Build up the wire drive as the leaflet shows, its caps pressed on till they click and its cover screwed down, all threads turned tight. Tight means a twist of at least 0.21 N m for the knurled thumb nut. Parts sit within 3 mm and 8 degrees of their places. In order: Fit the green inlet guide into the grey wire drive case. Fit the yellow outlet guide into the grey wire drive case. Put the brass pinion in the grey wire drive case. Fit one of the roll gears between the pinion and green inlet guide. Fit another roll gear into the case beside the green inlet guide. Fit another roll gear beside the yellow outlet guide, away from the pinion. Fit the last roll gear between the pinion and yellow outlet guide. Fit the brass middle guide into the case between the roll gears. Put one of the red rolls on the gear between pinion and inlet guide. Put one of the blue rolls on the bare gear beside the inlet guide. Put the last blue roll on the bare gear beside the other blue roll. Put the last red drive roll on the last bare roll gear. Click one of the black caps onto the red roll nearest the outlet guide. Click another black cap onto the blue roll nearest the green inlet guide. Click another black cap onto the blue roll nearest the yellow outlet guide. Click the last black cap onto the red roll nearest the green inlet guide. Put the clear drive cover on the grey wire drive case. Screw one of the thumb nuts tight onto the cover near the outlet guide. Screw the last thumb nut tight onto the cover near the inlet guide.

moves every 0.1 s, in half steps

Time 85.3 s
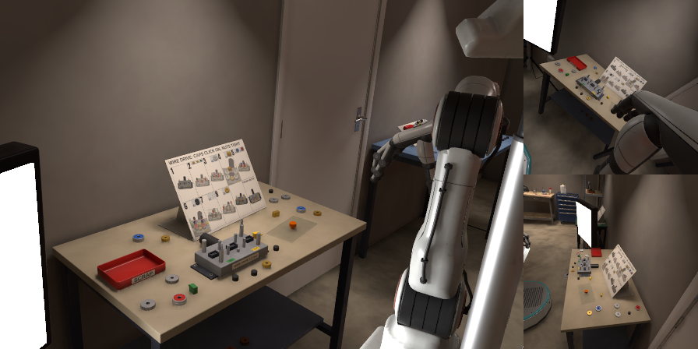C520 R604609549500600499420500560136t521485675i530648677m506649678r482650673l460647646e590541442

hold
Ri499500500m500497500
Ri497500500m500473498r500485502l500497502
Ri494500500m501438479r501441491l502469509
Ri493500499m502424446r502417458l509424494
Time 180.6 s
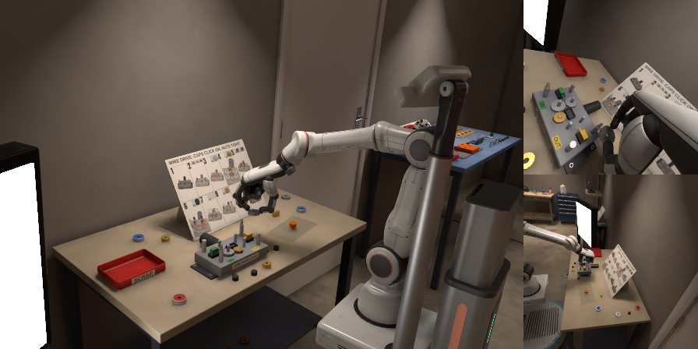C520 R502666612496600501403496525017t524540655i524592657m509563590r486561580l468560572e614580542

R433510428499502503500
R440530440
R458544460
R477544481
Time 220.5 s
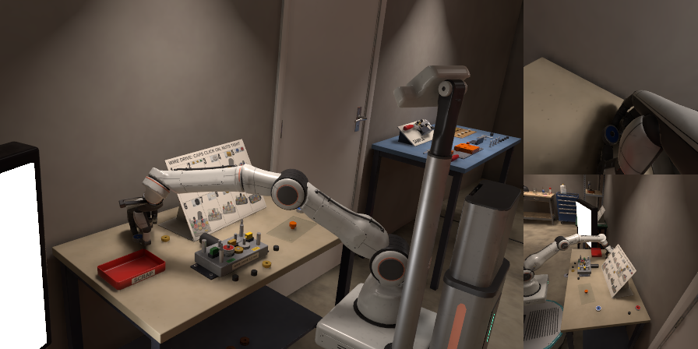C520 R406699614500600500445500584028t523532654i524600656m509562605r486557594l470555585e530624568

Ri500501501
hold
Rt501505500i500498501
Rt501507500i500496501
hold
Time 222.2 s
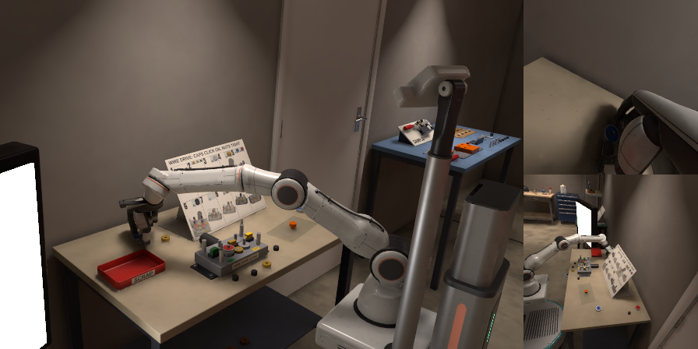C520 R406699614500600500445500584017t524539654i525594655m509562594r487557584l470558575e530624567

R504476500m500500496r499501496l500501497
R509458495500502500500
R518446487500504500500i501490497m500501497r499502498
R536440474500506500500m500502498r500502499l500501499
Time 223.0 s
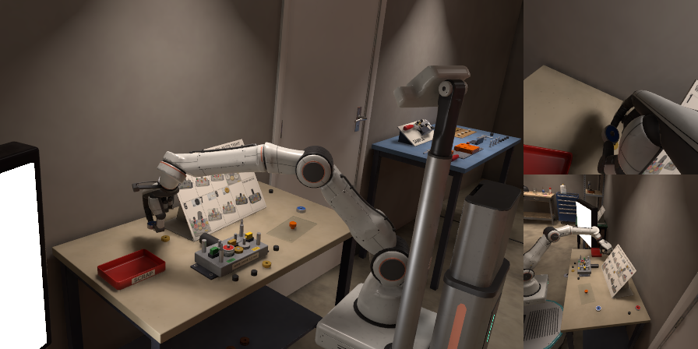C520 R424679603499600500452499587018t524539654i524594656m509564589r486561580l469560572e545604561

R593468453498508497500
R598474457500508496500
R601480460500508496500
R601486467498508497500
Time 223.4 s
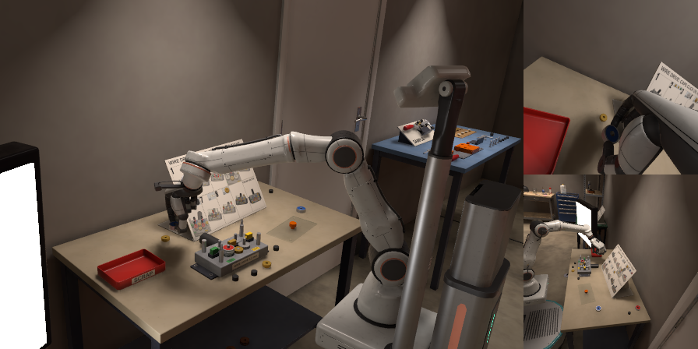C520 R444674594499600501457499590018t524539654i524594656m509564589r486561580l469560572e562590555

R604490472498508497500
R608492474498508497500
R606496480500508496500
R598500485500508496500
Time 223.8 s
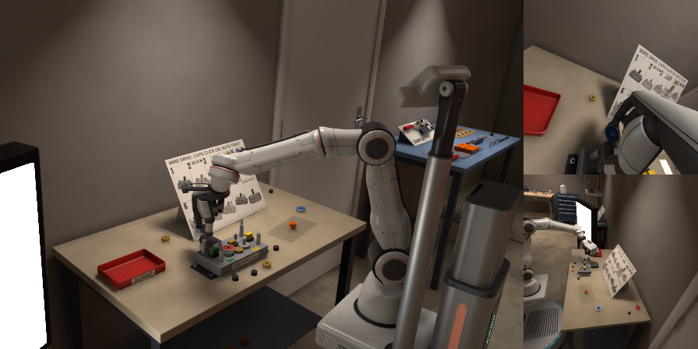C520 R466674589499600500462499593018t524539654i524594656m509564589r486561580l469560572e581582553

R589504490498508497500
R564510495
R541516499500504496500
R521512500
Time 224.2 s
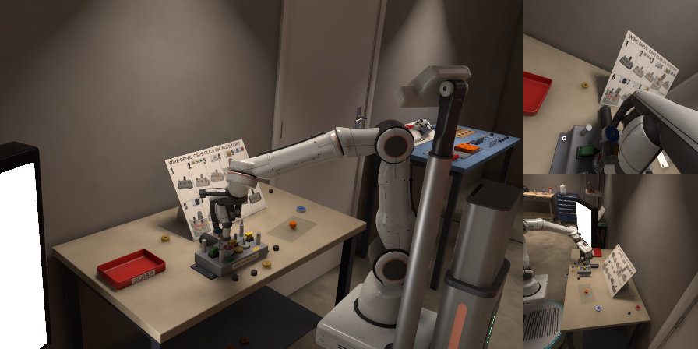C520 R478676587500600500465500594018t524539654i524594656m509564589r486561580l469560572e593580552

hold
R503500501499500498500
hold
hold
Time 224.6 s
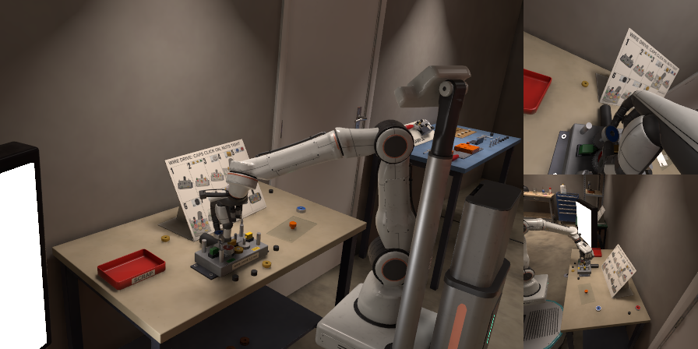C520 R479677587501600500466500594018t524539654i524594656m509564589r486561580l469560572e592580552

R502506499
R502516499
R503516501
R503510501
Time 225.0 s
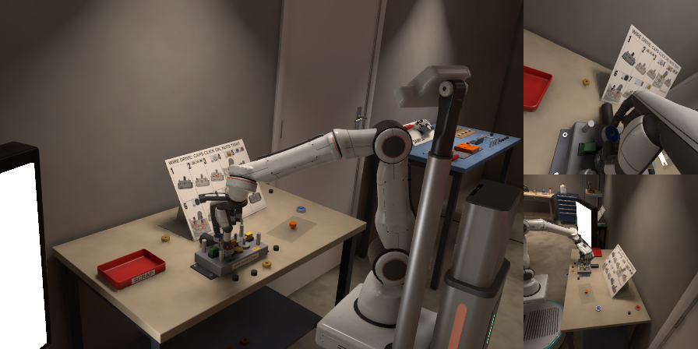C520 R479680587501600500466500594018t524539654i524594656m509564589r486561580l469560572e591580552

R503506501
R502508499
R501508502
R501506502
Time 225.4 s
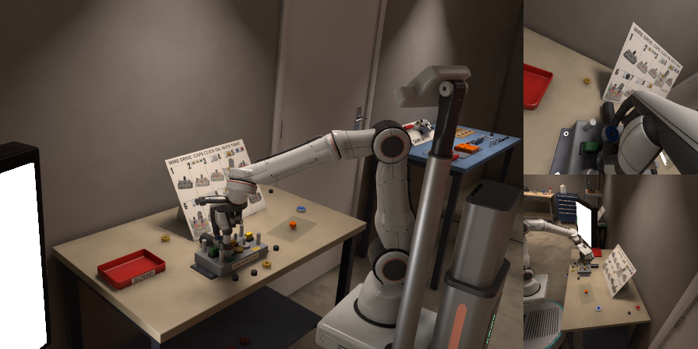C520 R479682587501600500465500594018t524539654i524594656m509564589r486561580l469560572e591580552

R503502501
hold
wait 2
Rt500504499i501495498
Rt499500500i500499500
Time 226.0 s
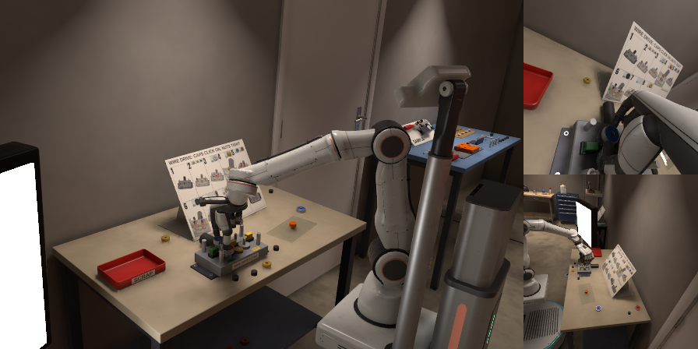C520 R479682587501600500465500594019t524539654i524594656m509564589r486561580l469560572e591580552

Rt500499500i500501500
Rt500499500i500502500
Rt500498500i500502500
Rt500497500i500503500m500500501r500500501l500500501
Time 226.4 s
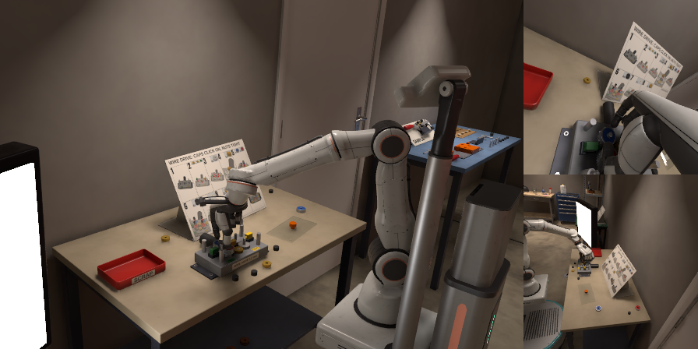C520 R479682587501600500465500594022t524537654i524596656m509564589r486561580l469560572e591580552

Rt500495500i499505500m500499507r500498506l500500504
Rm500497510r500498505l501497507
Rm500498511r500498509l502495506
Rm500500508l501497506
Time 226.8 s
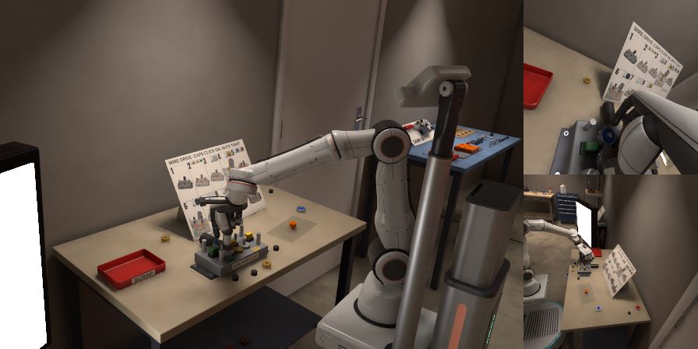C520 R479682587501600500465500594027t523532654i523601656m509561599r486558586l470556579e591580552

Rm499501506r500499507l500499505
Rr500500503
R503490501m500500502r500499502
R505472504r500500501l501500501
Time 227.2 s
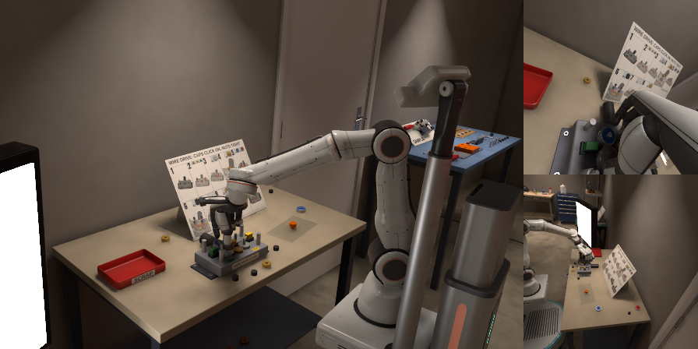C520 R479681587501600500465500594028t524532654i523601656m509562605r486557593l469555584e591580552

R514464520500496500500
R532470546500488500500
R547482570501484502500
R556492581499482503500
